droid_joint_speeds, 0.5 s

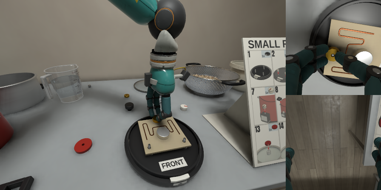R joints 102 90 -78 100 107 -94 -12, 440 -375 300, 0 0 -100, 71 71 0, 126, tips 0 -75 146, 12 74 147, -12 74 147. L joints 102 56 -109 110 -89 57 -55, 418 170 60, -1 0 -100, -59 -81 0, 10, tips 0 11 143, 12 -16 146, -12 -16 146. Torso joints 474. Base. Head 36 29. Camera 181 53 273, 71 51 -48, 59 -81 0

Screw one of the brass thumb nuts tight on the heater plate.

[0.00, 0.00, 0.00, 0.00, 0.00, 0.00, 0.00, 0.00, 0.000, 0.000, 0.000, 0.000, 0.000, 0.000, 0.000, 0.000, 0.000, 0.00, 0.01, -0.01, 0.02, -0.03, 0.00, -2.18, 0.88, 0.000, 0.000, 0.000, 0.000, 0.000, 0.000, 0.000, 0.001, 0.000, 0.000, 0.000, 0.000, 0.000, 0.00, 0.00]
